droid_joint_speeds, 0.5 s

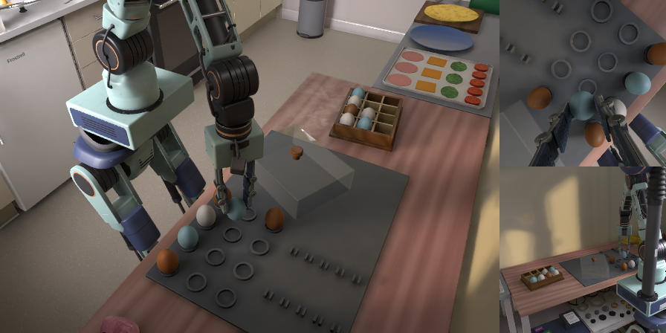R joints 3 22 -22 113 11 47 8, 437 -163 114, 0 0 -100, -63 -78 0, 38. Torso joints 373. Base. Camera 737 -642 720, -36 65 -67, 87 49 0

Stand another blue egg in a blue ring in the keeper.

[-0.42, -0.19, 0.07, -0.09, -0.14, 0.25, 0.58, 0.74, 0.000, 0.000, 0.000, 0.000]
